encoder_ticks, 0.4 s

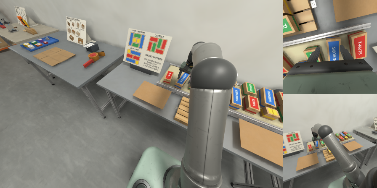R joints -35 35 -28 77 18 71 13, 602 180 81, 0 2 -100, 13 99 2, 68. Torso joints 356. Base. Camera -1 189 550, 55 32 -78, 50 -86 0
1647,2450,1726,2929,2253,2858,2199,68,356,0,0,2048

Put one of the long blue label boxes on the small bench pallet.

1647,2484,1730,2878,2253,2877,2221,68,356,0,0,2048
